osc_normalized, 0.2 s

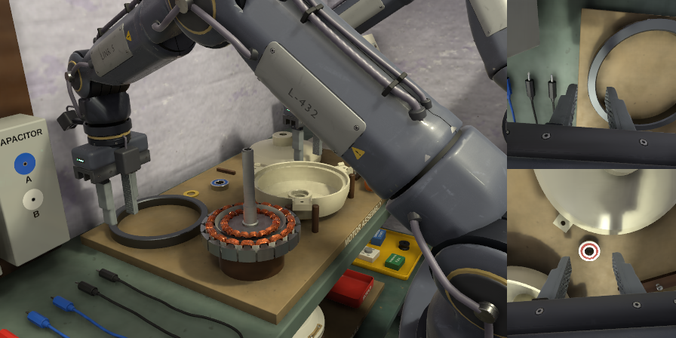R 494 -267 70, 0 -1 -100, -25 -97 0, 50. L 614 155 79, 0 0 -100, 0 -100 0, 34. Base. Camera 60 577 405, 53 -77 -37, -83 -56 -3

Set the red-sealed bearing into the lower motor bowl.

[0.005, 0.007, -0.051, 0.000, 0.000, 0.000, 0.09, 0.000, 0.000, 0.000, 0.000, 0.000, 0.000, 0.39, 0.000, 0.000, 0.000]
